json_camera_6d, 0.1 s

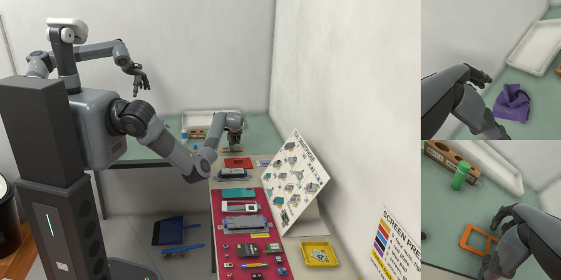R 107 40 1650, 1 89 45, 12 -45 89, 30, tips 17 15 108, 27 78 109, 6 44 75, -13 40 67. L -348 -247 1670, 2 89 45, -33 43 -84, 96, tips 17 13 122, 29 -106 123, 6 -107 125, -18 -107 121. Base. Camera 792, -2 -89 -45
{"right": {"position": [0.107, 0.040, 1.650], "rotation": [-0.993, -0.042, 0.110, 0.118, -0.447, 0.887], "gripper": 0.030, "thumb": [0.017, 0.015, 0.108], "index": [0.027, 0.078, 0.109], "middle": [0.006, 0.044, 0.075], "ring": [-0.013, 0.040, 0.067]}, "left": {"position": [-0.348, -0.247, 1.670], "rotation": [0.944, 0.134, -0.300, -0.329, 0.428, -0.842], "gripper": 0.096, "thumb": [0.017, 0.013, 0.122], "index": [0.029, -0.106, 0.123], "middle": [0.006, -0.107, 0.125], "ring": [-0.018, -0.107, 0.121]}, "base": [0.000, 0.000, 0.000]}

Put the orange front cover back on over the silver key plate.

{"right": {"position": [0.108, 0.047, 1.654], "rotation": [-0.991, -0.052, 0.119, 0.130, -0.450, 0.883], "gripper": 0.029, "thumb": [0.017, 0.015, 0.108], "index": [0.026, 0.078, 0.109], "middle": [0.006, 0.044, 0.075], "ring": [-0.013, 0.040, 0.066]}, "left": {"position": [-0.348, -0.247, 1.669], "rotation": [0.944, 0.134, -0.300, -0.329, 0.429, -0.841], "gripper": 0.096, "thumb": [0.017, 0.013, 0.122], "index": [0.029, -0.106, 0.123], "middle": [0.006, -0.107, 0.125], "ring": [-0.018, -0.107, 0.121]}, "base": [0.000, 0.000, 0.000]}
